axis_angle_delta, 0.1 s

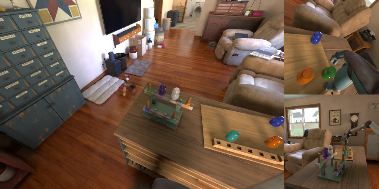R 613 -494 137, 0 1 -100, 76 -65 0, 64, tips 15 7 124, 24 86 125, 6 86 125, -10 40 66, -21 39 60. Base. Camera 18 185 735, 66 30 -69, 41 -91 0

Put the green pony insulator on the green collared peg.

position: -0.1 -4.6 -1.8; rotation: -0.10 -0.03 -0.99 3.8; gripper: 6.4; thumb: 0.0 0.0 0.0; index: 0.0 0.0 0.0; middle: 0.0 0.0 0.0; ring: 0.0 0.1 -0.1; little: 0.0 0.0 0.0
base: 0.0 0.0 0.0
